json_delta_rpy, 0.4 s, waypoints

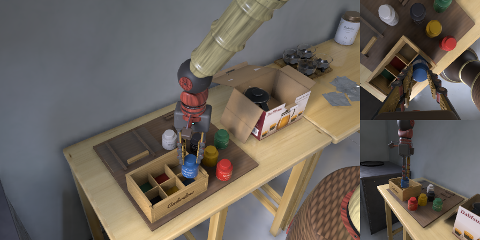R 516 46 911, 0 0 -100, -88 -48 0, 34. Camera 144 580 1640, 45 -58 -67, -78 -62 1

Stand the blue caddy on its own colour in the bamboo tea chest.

{"arm": {"position": {"x": -0.5, "y": 0.0, "z": -54.9}, "grip": 0.22}}
